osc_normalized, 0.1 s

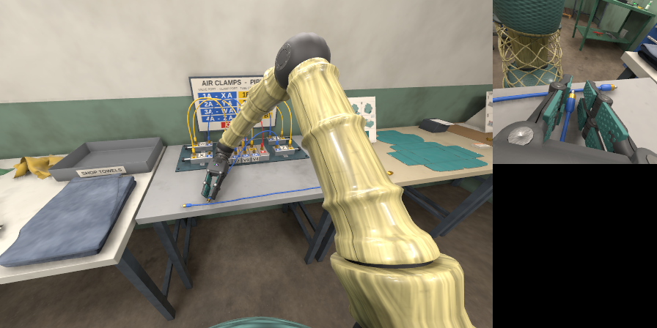R 643 -38 33, -73 49 -48, 55 83 0, 21. Base. Head -18 34. Camera 134 -28 511, 78 -26 -57, -32 -95 0

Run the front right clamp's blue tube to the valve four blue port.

[-0.001, 0.002, -0.003, 0.000, 0.000, 0.000, 0.63, 0.000, 0.000, 0.000, 0.000, 0.000]
